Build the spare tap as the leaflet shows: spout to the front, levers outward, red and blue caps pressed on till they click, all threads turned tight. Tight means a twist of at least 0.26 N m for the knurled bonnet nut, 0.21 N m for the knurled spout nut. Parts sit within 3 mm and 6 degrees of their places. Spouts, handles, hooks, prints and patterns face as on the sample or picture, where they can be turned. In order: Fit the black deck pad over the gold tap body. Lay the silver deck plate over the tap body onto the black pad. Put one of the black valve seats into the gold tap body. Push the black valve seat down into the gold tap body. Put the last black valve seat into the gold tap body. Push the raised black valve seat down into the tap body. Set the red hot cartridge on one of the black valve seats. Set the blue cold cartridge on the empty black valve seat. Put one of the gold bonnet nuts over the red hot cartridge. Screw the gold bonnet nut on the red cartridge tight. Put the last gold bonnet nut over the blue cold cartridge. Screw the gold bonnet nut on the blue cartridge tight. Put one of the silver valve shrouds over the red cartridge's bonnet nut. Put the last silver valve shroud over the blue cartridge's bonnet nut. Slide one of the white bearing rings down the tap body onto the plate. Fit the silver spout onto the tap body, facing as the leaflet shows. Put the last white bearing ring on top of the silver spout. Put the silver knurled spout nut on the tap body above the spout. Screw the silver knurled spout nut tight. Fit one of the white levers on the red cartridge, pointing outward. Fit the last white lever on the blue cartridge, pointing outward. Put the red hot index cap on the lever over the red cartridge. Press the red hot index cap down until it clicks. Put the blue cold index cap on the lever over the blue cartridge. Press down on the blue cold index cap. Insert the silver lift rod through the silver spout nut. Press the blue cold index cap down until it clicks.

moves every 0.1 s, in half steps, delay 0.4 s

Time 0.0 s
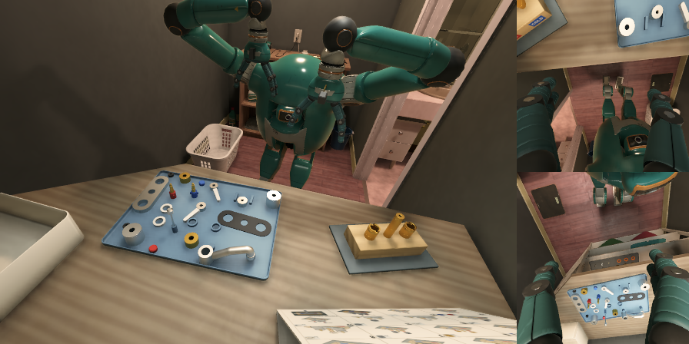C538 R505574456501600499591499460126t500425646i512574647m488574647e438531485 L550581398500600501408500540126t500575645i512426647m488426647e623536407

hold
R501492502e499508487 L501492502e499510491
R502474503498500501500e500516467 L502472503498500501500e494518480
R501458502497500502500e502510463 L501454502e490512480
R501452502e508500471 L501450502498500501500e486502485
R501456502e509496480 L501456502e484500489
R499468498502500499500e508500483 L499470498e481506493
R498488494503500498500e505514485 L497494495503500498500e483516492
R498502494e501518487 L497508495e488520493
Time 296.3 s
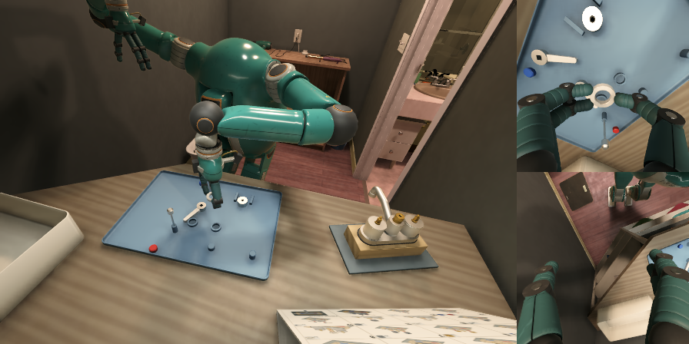C538 R397563468501600499583498444126t500425646i512574647m488574647e355535522 L482618362500600499541500409026t500523629i512480631m488480631e557564374

L608476483499490498500
L608476483502490499500
L609476480500490500500
L609476480499490498500
L608476483499490498500e526458562
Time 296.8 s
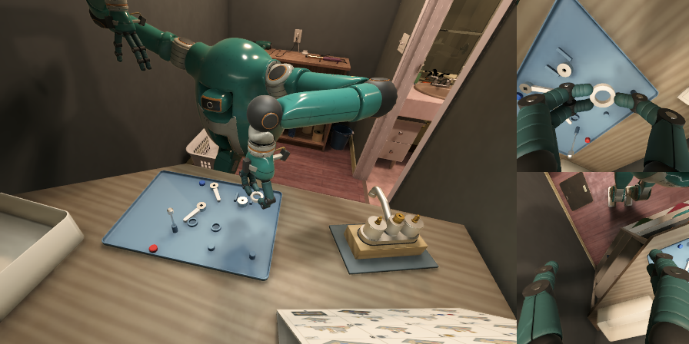C538 R397563468501600499583498444126t500425646i512574647m488574647e355535522 L512611357499600499550499413026t500523629i512480631m488480631e580551390

L608476483500490500500
L607476481500490500500
L609476480500490500500
L608476483500490500500
L608476483499490498500
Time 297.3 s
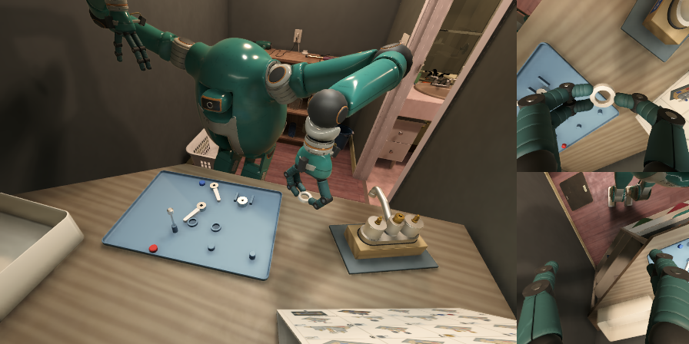C538 R397563468501600499583498444126t500425646i512574647m488574647e355535522 L542605352500600498558499418026t500523629i512480631m488480631e591536409

L608476483499490498500e506498517
L607478481500490500500
L603486484500490500500
L595502485499490498500
L560532490499492498500
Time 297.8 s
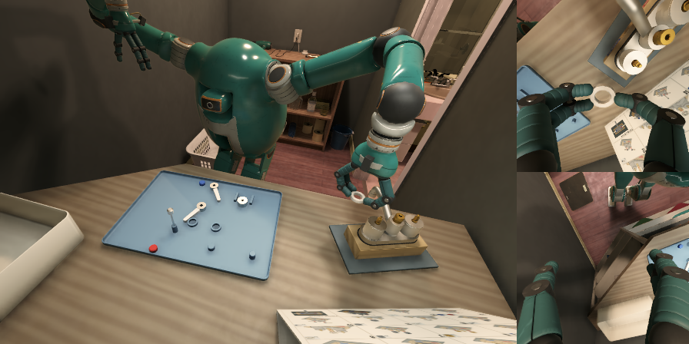C538 R397562468501600499583498444126t500425646i512574647m488574647e355535522 L571598347499600498565499424026t500523629i512480631m488480631e594530419

L526556495
L506552498
L499536498
L497518499
hold
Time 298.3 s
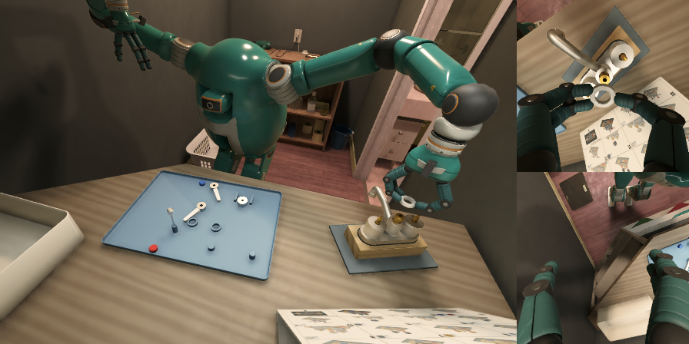C538 R397562468501600499583498444126t500425646i512574647m488574647e355536522 L596598343499600497572499430026t500523629i512480631m488480631e594531419

hold
hold
L500500500
hold
hold
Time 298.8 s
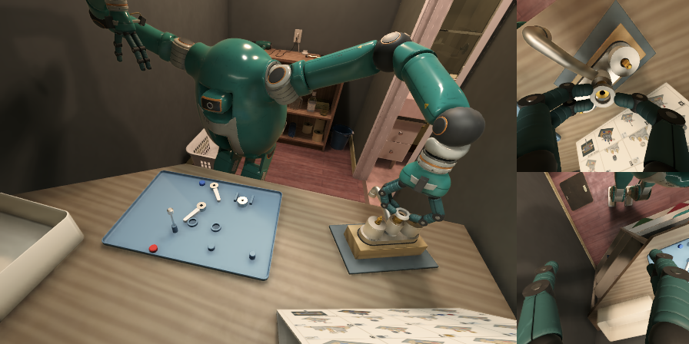C538 R397562468501600499583498444126t500425646i512574647m488574647e355536522 L597607343499600497572498431026t500523629i512480631m488480631e594532418

L500504500499500503500
L498508501498500504500
L498508501
hold
L500504500i500504498m500504498
L500506500
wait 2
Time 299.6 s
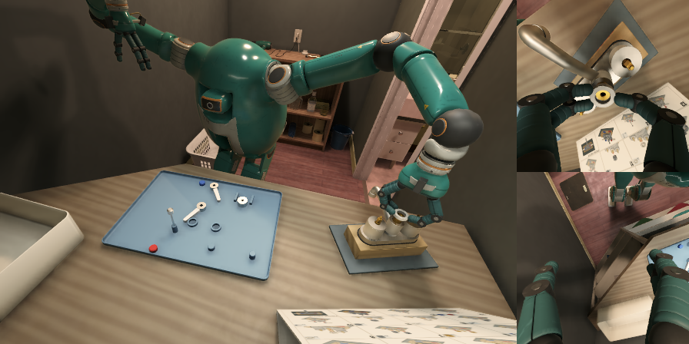C538 R397562468501600499583498444126t500425646i512574647m488574647e355536522 L596608343498600496572499431026t500523629i512480631m488480631e594532418

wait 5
L500506500
L500512500
L500516500
L500514500
L500510500
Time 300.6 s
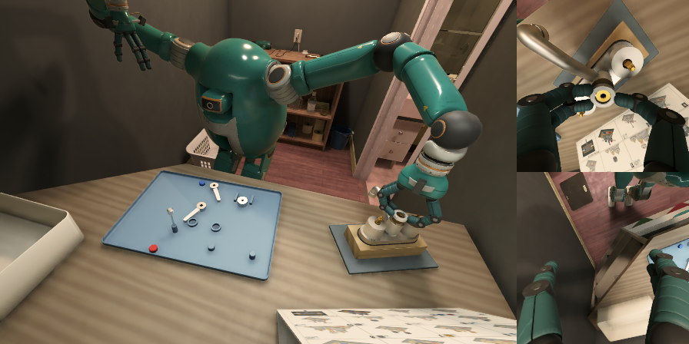C538 R397563468501600499583498444126t500425646i512574647m488574647e355536522 L596609343498600496572499431026t500523629i512480630m488480630e594532418

L500508500
hold
hold
Lt500497499i500503499m500503499
Lt500499500i500501500m500501500
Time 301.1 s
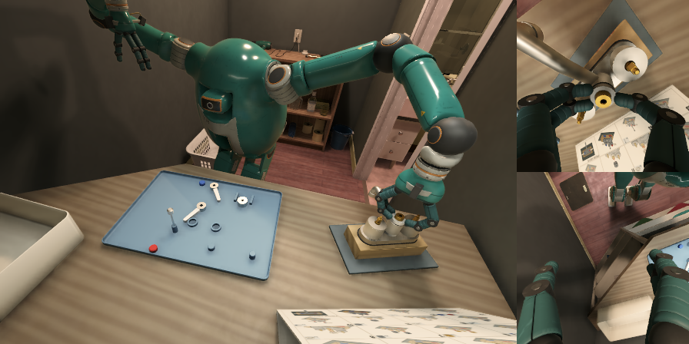C538 R397563468501600499583498444126t500425646i512574647m488574647e355536522 L596612343498600496572499431026t500523629i512480630m488480630e594533417

Lt500501500i500499500m500499500
Lt500502500i500498500m500498500
Lt500503500i500496500m500496500
Lt500505500i500495500m500495500
Lt500504500i500494500m500495500
Lt500502500i500496500
Li500498500m500498500
Lt500499500
hold
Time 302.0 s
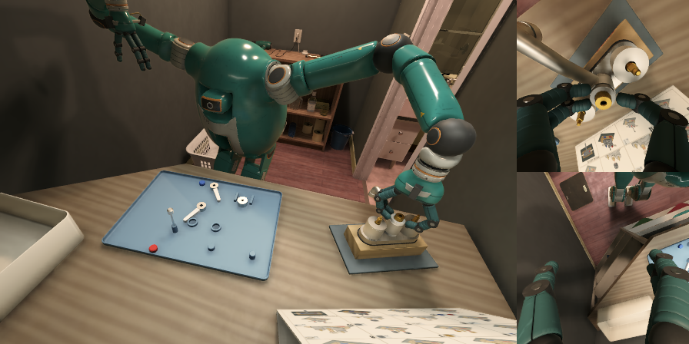C538 R397563468501600499583498444126t500425646i512574647m488574647e355536522 L596613343498600496572499431033t500527630i512477630m488477631e594533417

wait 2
L500478500
L500454500t500501500i500499500m500499500
L500432500e504494514
L497420502m500499500e504494514
L481420507500506500500e503490515
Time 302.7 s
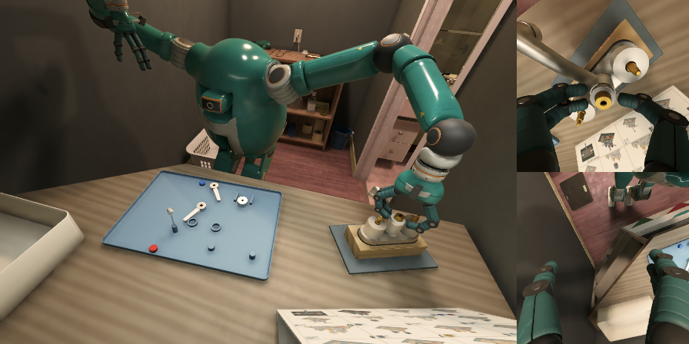C538 R397563468501600499583498444126t500425646i512574647m488574647e355536522 L596612343498600496572499431038t500528629i512473630m488473631e594533417

L461434513500516500500
L434474523502524499500
L412514530502526499500
L405534533500528500500
L406536534500528500500
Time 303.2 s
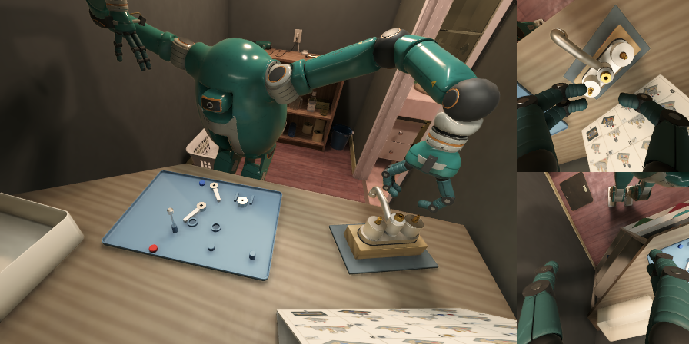C538 R397562468501600499583498444126t500425646i512574647m488574647e355536522 L594593344498600496570499428039t500529629i512472630m488472631e595530421

L406536534500528500500e502504499
L405536533502528499500e502510489
L403536534502530499500
L405534533502530499500
L405534533501528502500
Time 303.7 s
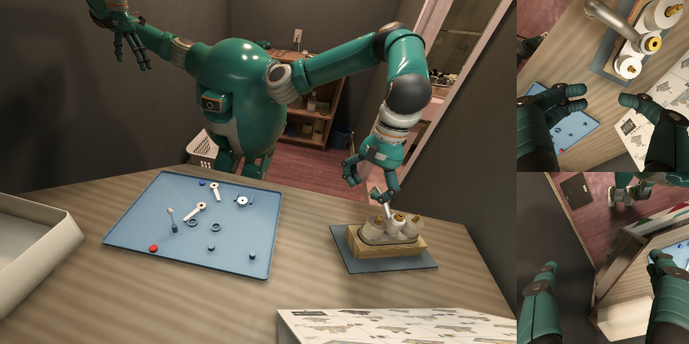C538 R397563468501600499583498444126t500425646i512574647m488574647e355536522 L570597352498600497549498413039t500529629i512472630m488472631e595527425

L403536534501528502500
L403536534500528500500
L405534533502528499500
L406534534502528499500
L404536535502528499500
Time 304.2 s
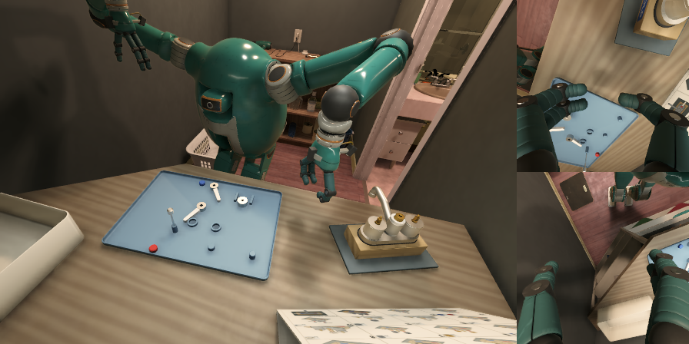C538 R397563468501600499583498444126t500425646i512574647m488574647e355535522 L544607362498600498524498403040t500529629i512472630m488472631e594530419

L405536533500528500500
L406534532501528502500
L418532528503526501500e446556435
L432532524502522499500e447544446
L456532516500514500500e461534465
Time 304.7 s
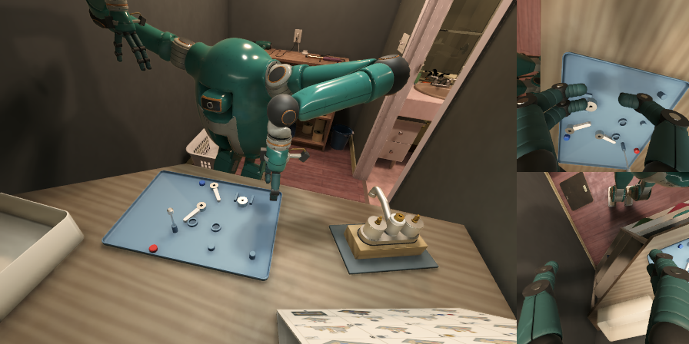C538 R397563468501600499583498444126t500425646i512574647m488574647e355535522 L518617372500600499497499400040t500529629i512472630m488472631e588542401

L478530510500508500500
L493522504
L497506499500502500500
hold
hold
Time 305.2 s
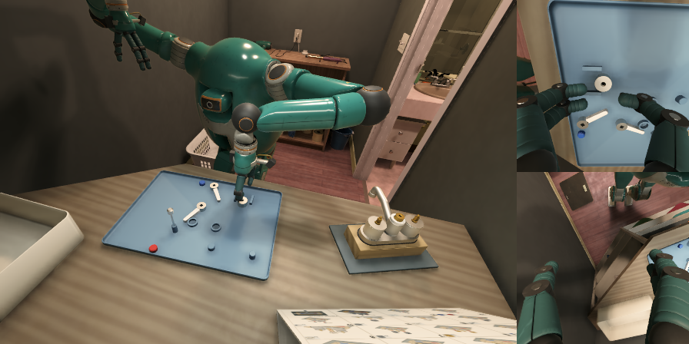C538 R397563468501600499583498444126t500425646i512574647m488574647e356535522 L500626378500600500478500402040t500529629i512472630m488472631e575556385

hold
L502514499
L501530497
L501540497
L499540498
L500534500
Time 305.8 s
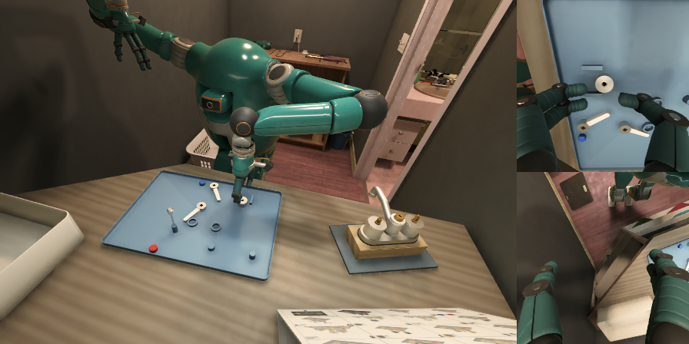C538 R397563468501600499583498444126t500425646i512574647m488574647e355535522 L499627378500600500476500403040t500529629i512472630m488472631e573558383

L500522500
L500512500
hold
L500500500
Lt500495500i500504500m500504500
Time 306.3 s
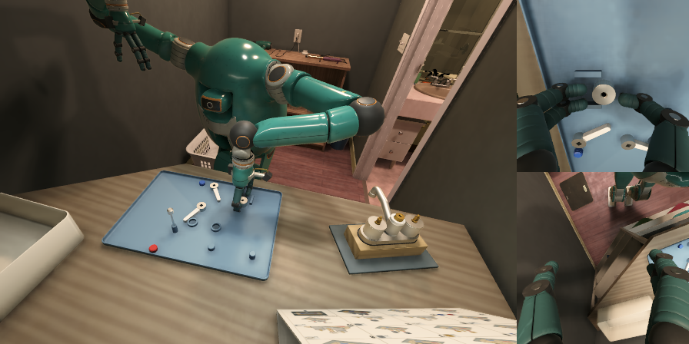C538 R397563468501600499583498444126t500425646i512574647m488574647e355535522 L499636378500600500476500403040t500529629i512472630m488472631e573563382

Lt500494500i500505500m500505500
Lm500505500
Li500505500m500505500
Li500505500m500505500
Lt500498500m500505500
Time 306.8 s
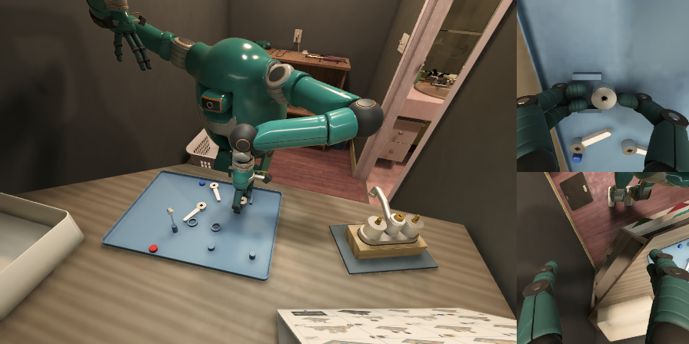C538 R397563468501600499583498444126t500425646i512574647m488574647e355535522 L499638378500600500476500403036t500527629i512474630m488474631e573564382

Lt500502500i500499500m500505500
Li500499500m500505500
Lt500499499i500502499m500501499
Lt500495498i500504499m500501499
Lm500500499
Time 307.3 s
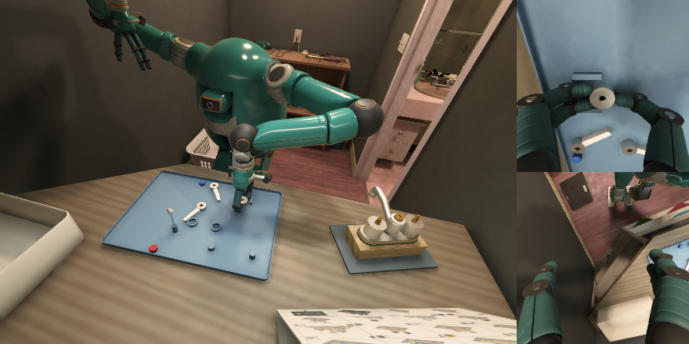C538 R397563468501600499583498444126t500425646i512574647m488574647e355535522 L499638378500600500476500403026t500523630i512479631m488481631e573564382

L500496500m500501499
L500490500i500503499m500503498
L500480500t500496499
L500474500i500504498
L500474500t500495498i500505498m500505498
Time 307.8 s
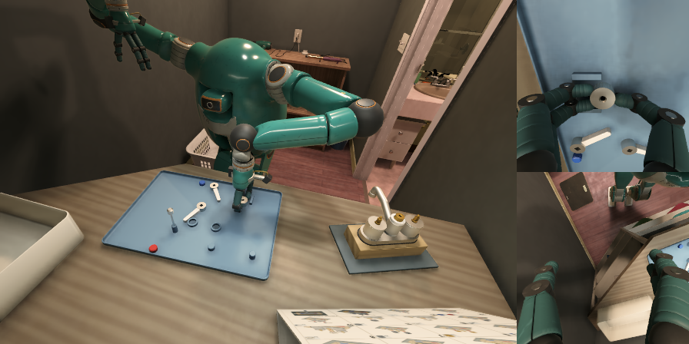C538 R397563468501600499583498444126t500425646i512574647m488574647e355535522 L499638378500600500476500403024t500523629i512480630m488482631e573564382

L500480500
L500488500t500494498
Li500505498
hold
Li500506498m500506498
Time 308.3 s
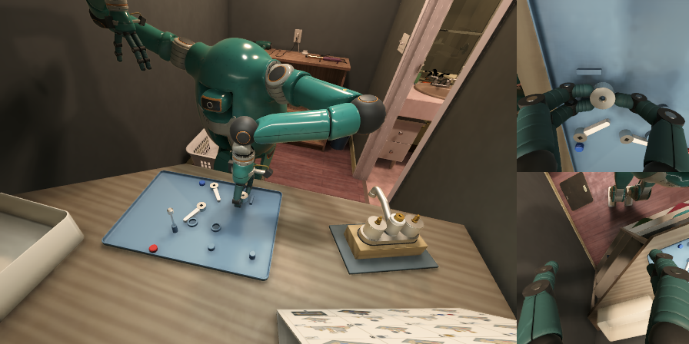C538 R397562468501600499583498444126t500425646i512574647m488574647e355535522 L499632378500600500476500403024t500522629i512480630m488482630e573561383

hold
hold
L506482498500496500500m500506497
L516462495500492500500t500494498
L537456488500488500500i500507497
L558460479500484500500
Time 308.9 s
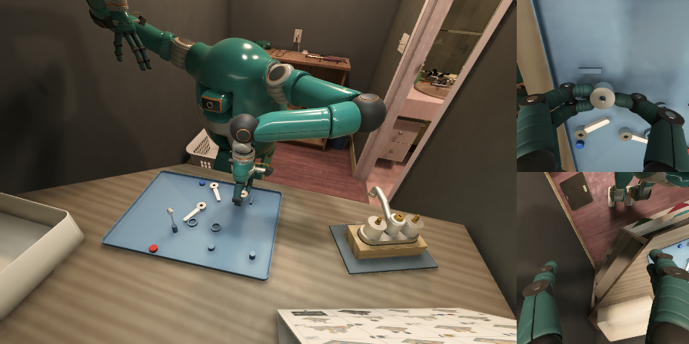C538 R397563468501600499583498444126t500425646i512574647m488574647e355535522 L499631378500600500476500403023t500522629i512480630m488482631e573561383

L577462472501480502500
L589464469501478502500
L595464467500478500500
L594466468502478499500
L593466467502478499500
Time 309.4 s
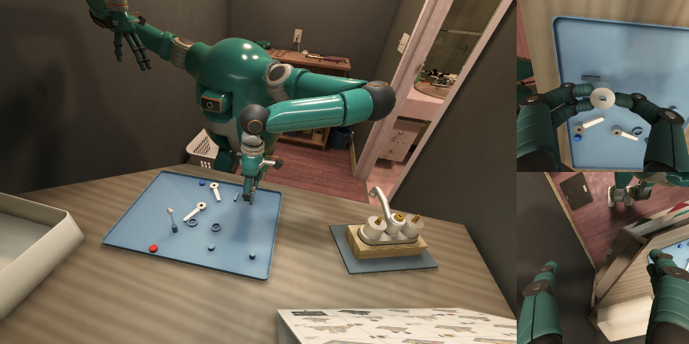C538 R397563468501600499583498444126t500425646i512574647m488574647e355535522 L507623375500600500485500401023t500522629i512481630m488482631e580553389

L593466467500478500500e522462560
L593464467500478500500
L593464467500478500500
L594466468502476499500
L591466468502478499500
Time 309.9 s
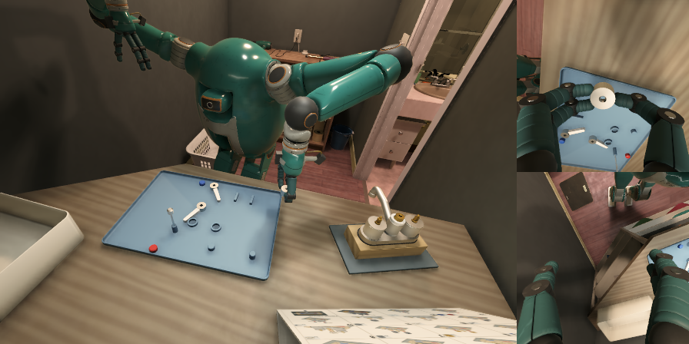C538 R397563468501600499583498444126t500425646i512574647m488574647e355535522 L532614366499600501506501400023t500522629i512481630m488482631e591536408

L591466468500478500500
L593466467500478500500
L594466468501478497500e503504505
L594466468501478497500
L591466468502478499500
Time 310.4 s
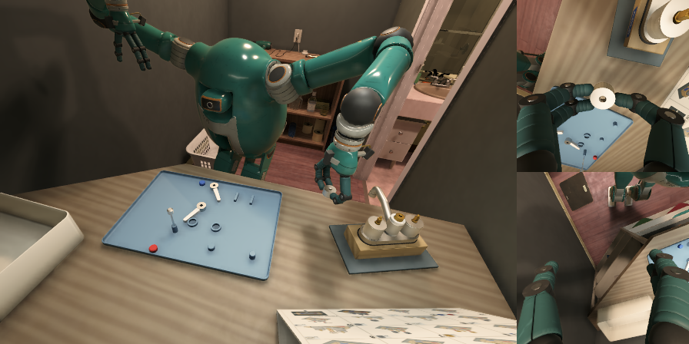C538 R397563468501600499583498444126t500425646i512574647m488574647e355535522 L557604357498600501527502404023t500522629i512481630m488482631e594529420

L589470469502476499500
L579494471500478500500
L568520476500480500500
L538544485501488497500
L513554494501494497500
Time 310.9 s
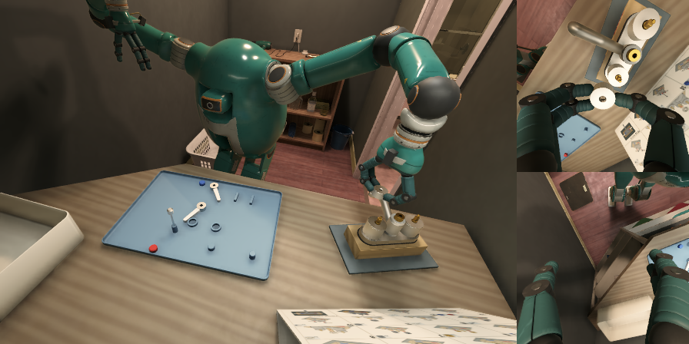C538 R397562468501600499583498444126t500425646i512574647m488574647e355536522 L583595348498600502547503412023t500522629i512481630m488482631e594529421

L500548500
L498532501
L498516501
L500504500
hold
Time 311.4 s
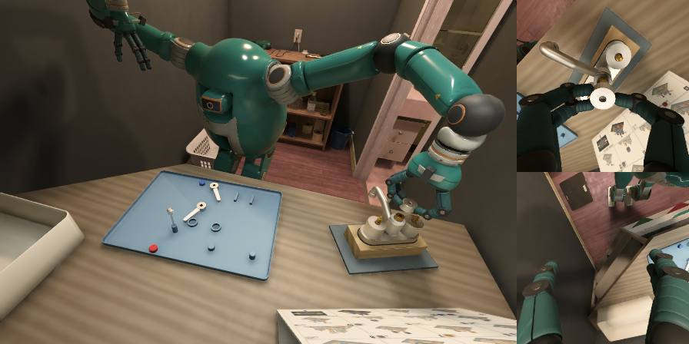C538 R397563468501600499583498444126t500425646i512574647m488574647e355536522 L597601342498600503559503419023t500522629i512481630m488482631e593533415

hold
hold
hold
hold
L498504501
L498508501
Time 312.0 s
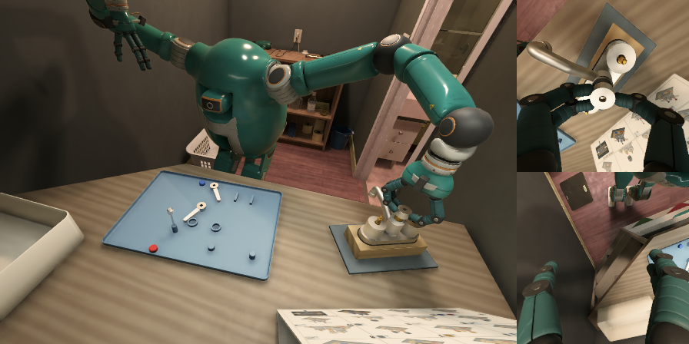C538 R397563468501600499583498444126t500425646i512574647m488574647e355536522 L597605343498600503559503420023t500522629i512481630m488482631e593533415

L498510501
L500510500
L500508500
L500508500
hold
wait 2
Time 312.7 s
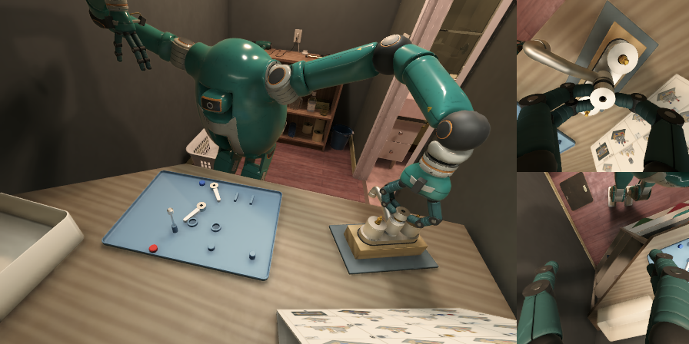C538 R397563468501600499583498444126t500425646i512574647m488574647e355536522 L596607343498600503559503420023t500522629i512481630m488482631e593533415

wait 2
L498500501497514499500
L499500503493532497500
L499500503496560498500t500495499
L501500502499586498500e508508505
L500502500500598500500
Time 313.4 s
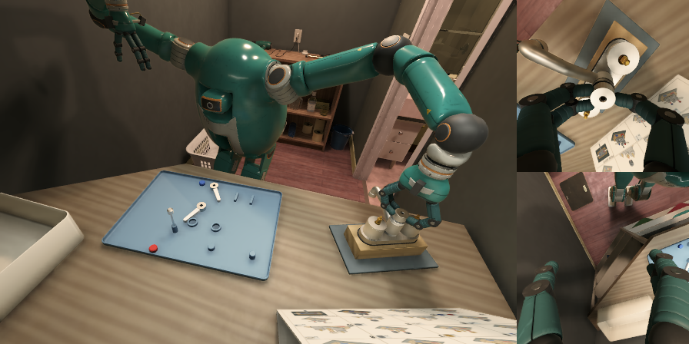C538 R397563468501600499583498444126t500425646i512574647m488574647e355536522 L596608343498600503559503420023t500522629i512481630m488483631e593533414

L500502500500598500500t500494498i500506497
L500500500502598499500
L500500500502598499500
L501500497500598500500
L499500498500600500500
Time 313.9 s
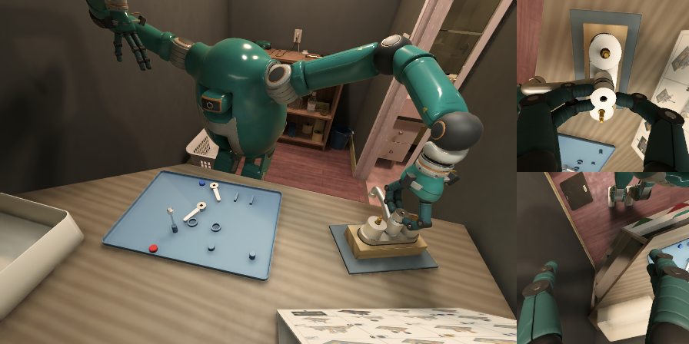C538 R397562468501600499583498444126t500425646i512574647m488574647e355536522 L596608343499600500502500400024t500523630i512481630m488483631e595534416

L499500498500600500500
L499500498500598500500e506510501
L499500498502598499500
L498500497502600499500
L498500497500600500500
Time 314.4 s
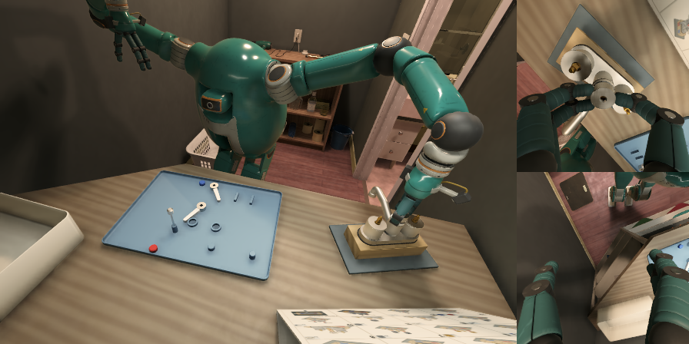C538 R397563468501600499583498444126t500425646i512574647m488574647e355536522 L596608343500600500422500438024t500522630i512481630m488483631e595534416

L496500498500600500500
L496500498500598500500
L496500498500598500500
L496500498502600499500e504508500
L494500499502594499500
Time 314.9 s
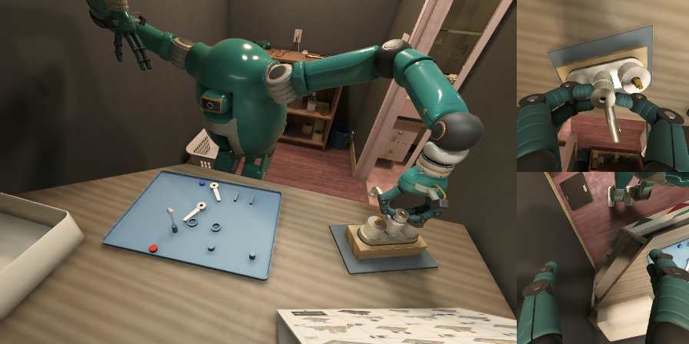C538 R397562468501600499583498444126t500425646i512574647m488574647e355536522 L597608343500600500403500526024t500522630i512481630m488482631e596536417

L494500499500558500500
hold
hold
L494500499501500502500
hold
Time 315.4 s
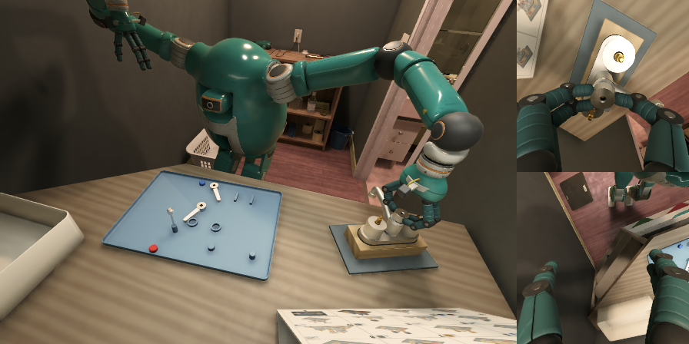C538 R397562468501600499583498444126t500425646i512574647m488574647e355535522 L597608343501600500461500592024t500522630i512481630m488482631e596537417

hold
L496498500500496500500t500496499i500505498m500504498
L496496500500486500500t500499499i500502499m500502499
L496496500500450500500t500501500i500499500m500499500
L496498500500414500500t500502500i500498500m500498500
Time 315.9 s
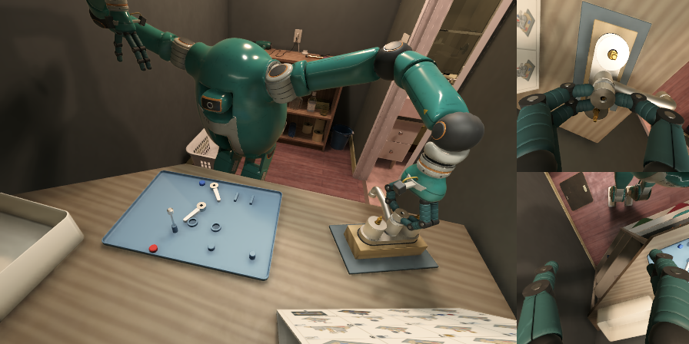C538 R397562468501600499583498444126t500425646i512574647m488574647e355535522 L597608343500600500470500595024t500522630i512481630m488482631e596537417

L497498499498398501500t500504500i500496500m500497500
L500498500498396501500m500498499e500500500
L501500502500396500500t500502500
L500500500500396500500
L500500500500396500500t500499500m500498500
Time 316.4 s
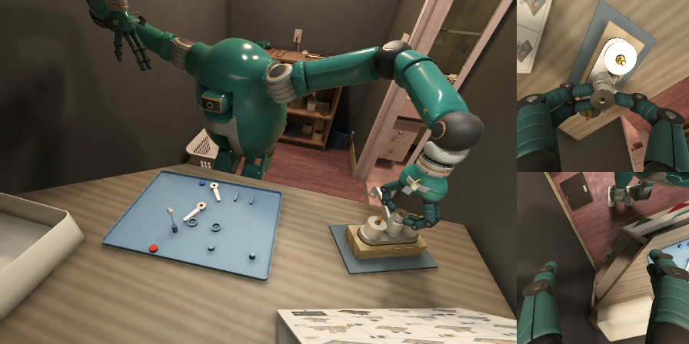C538 R397562468501600499583498444126t500425646i512574647m488574647e355535522 L596608343500600501439500579026t500523630i512480630m488480632e596536417

L500500500498396501500
L500500500497396499500
L500500500500398500500e501500502
L500500500500398500500
L500500500498396501500
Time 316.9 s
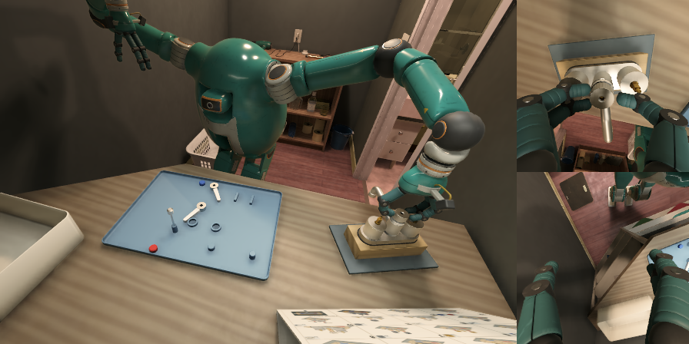C538 R397562468501600499583498444126t500425646i512574647m488574647e355536522 L596608343500600501400500493032t500526630i512477631m488478631e595535416

L500500500498396501500
L500498500500396500500
L499500498500396500500
L500500500498396501500e500500500
L500500500498398501500
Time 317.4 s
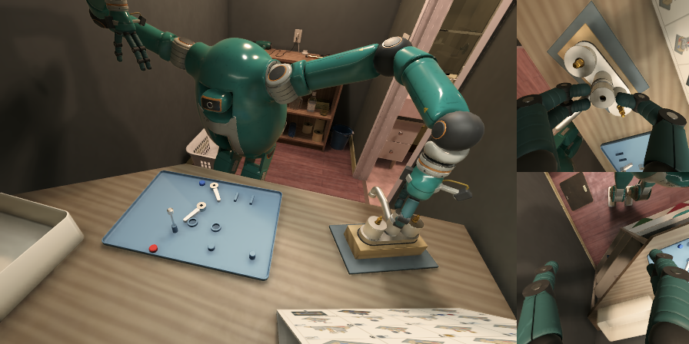C538 R397563468501600499583498444126t500425646i512574647m488574647e355535522 L596608343500600500449500414032t500525630i512477631m488476631e595534416

L500500500498398501500
L500500500500396500500
L500500500500396500500
L500500500498396501500t500500499
L500500500498396501500e498498501
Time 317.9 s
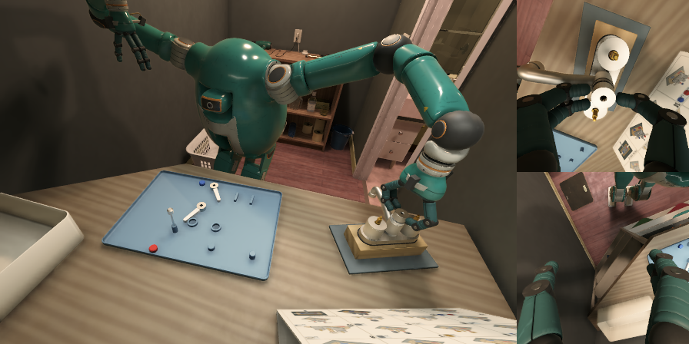C538 R397563468501600499583498444126t500425646i512574647m488574647e355536522 L596608343500600500542500409032t500525630i512477631m488476631e594533416

L500500500500398500500
L500500500500396500500
L500500500498396501500
L498500501498396501500
L498500501498396501500e497496499
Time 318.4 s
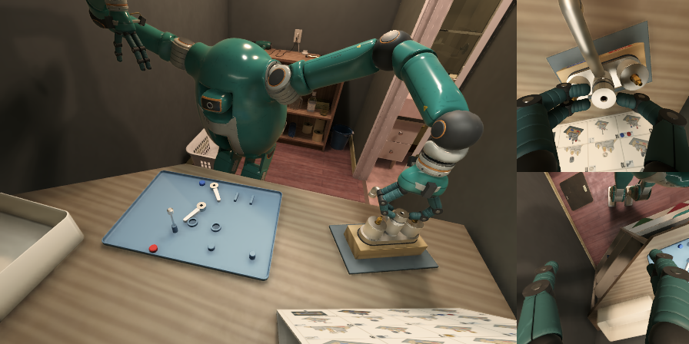C538 R397563468501600499583498444126t500425646i512574647m488574647e355536522 L596608343500600499599500484032t500526629i512477631m488476631e593531416

L500498500498402501500t500496500i500504500m500505500
L502498499498430501500t500495500i500505500
L502500499500460500500i500505500m500505500
L499500498500482500500t500501500i500505500m500505500
Lt500502500i500505500m500500499
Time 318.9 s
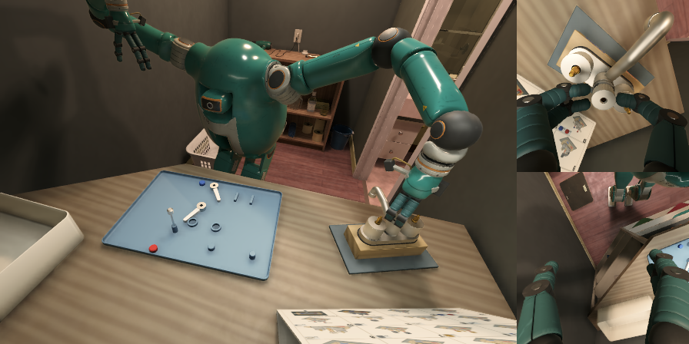C538 R397562468501600499583498444126t500425646i512574647m488574647e355536522 L596608343500600500568500573032t500526629i512477631m488476631e591530415

L498500501500512500500t500499499i500500499m500501499
L498500501500534500500t500495498i500500499m500502498
L500500500502566499500t500494497i500501498m500504498
L500500500502590499500i500503499
L500500500500600500500t500494498i500504499m500505499
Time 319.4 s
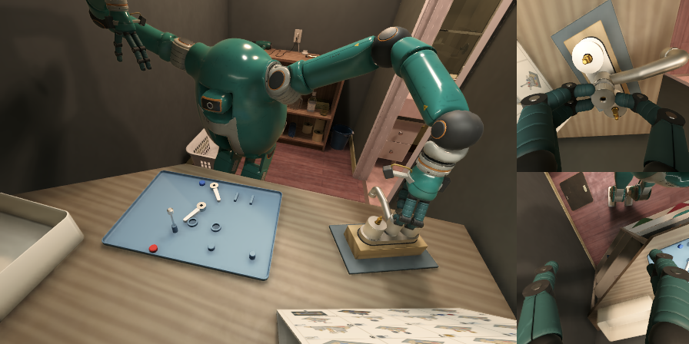C538 R397562468501600499583498444126t500425646i512574647m488574647e355536522 L596608343500600500538500593025t500524630i512483631m488481631e591529415

L500500500500604500500e509510503
L500500500502604499500
L499502498502604499500m500505498
L499502498502604499500i500504498
L499502498502604499500
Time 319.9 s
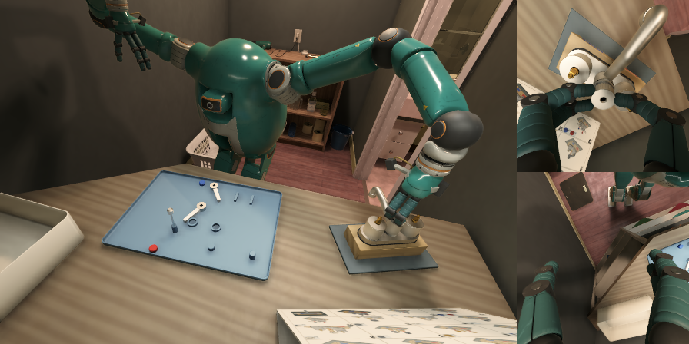C538 R397562468501600499583498444126t500425646i512574647m488574647e355536522 L596608343500600499585500552024t500523629i512483630m488481630e592530416

L499502498502604499500
L499502498500604500500
L499502498500604500500e508510502
L497502499499596498500
L496502498499560498500
